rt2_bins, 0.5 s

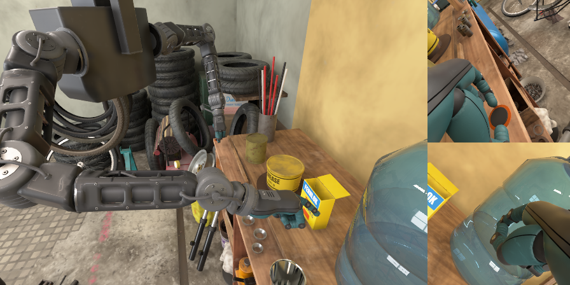R 696 -204 199, 46 7 -89, 74 53 42, 0, tips 33 78 95, 29 110 122, 6 40 64, -10 37 59. L 236 354 35, -1 0 -100, -58 82 1, 17, tips 17 -25 107, 17 -68 108, 6 -45 64, -11 -42 57. Base. Camera 694 -572 622, -40 77 -50, 90 44 -4

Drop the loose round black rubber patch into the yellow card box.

0 128 128 128 128 128 128 255 128 128 128 128 128 128 128 128 128 128 128 128 174 73 173 138 112 127 251 128 128 128 128 128 128 128 128 128 128 128 128 128 128 128
